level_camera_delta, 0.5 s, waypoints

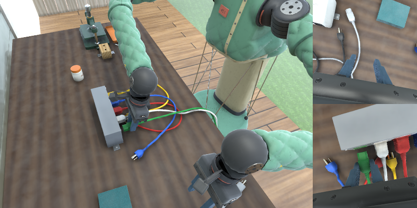R -85 660 492, -24 97 -9, -37 -1 93, 25. L 116 585 199, -31 94 -13, -38 0 93, 46. Camera 712, 1 74 67, 100 -1 0

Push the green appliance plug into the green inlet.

R498502499500500500490 L501500499
